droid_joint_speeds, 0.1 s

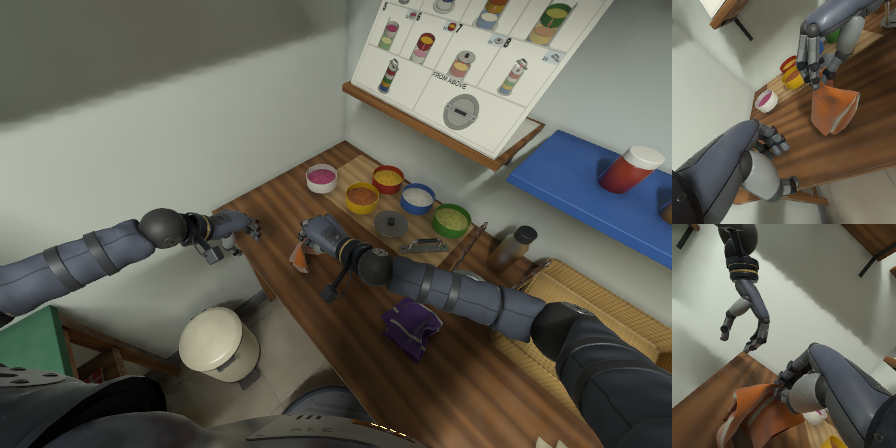R joints 44 22 -81 100 -12 -24 62, 486 140 153, 36 50 -79, 46 64 62, 0, tips 15 38 124, 21 51 126, 4 51 126, -12 47 122, -27 49 109. L joints 14 71 -37 117 52 -39 16, 464 290 133, 8 -3 -100, -88 47 -9, 40, tips 15 -20 125, 21 -75 125, 4 -75 125, -13 -75 122, -28 -77 109. Torso joints 792. Base. Head 8 52. Camera 125 11 697, 61 9 -79, 14 -99 0

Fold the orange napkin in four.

[0.00, 0.00, 0.00, 0.00, 0.00, 0.00, 0.00, 1.00, 0.000, 0.000, 0.000, 0.000, 0.000, 0.000, 0.000, 0.000, 0.000, 0.000, 0.000, 0.000, 0.000, 0.000, 0.000, 0.00, 0.00, 0.00, 0.00, 0.00, 0.00, 0.00, 0.58, 0.000, 0.000, 0.000, 0.000, 0.000, 0.000, 0.000, 0.000, 0.000, 0.000, 0.000, 0.000, 0.000, 0.000, 0.000, 0.000, 0.000, 0.000, 0.00, 0.00, 0.00]
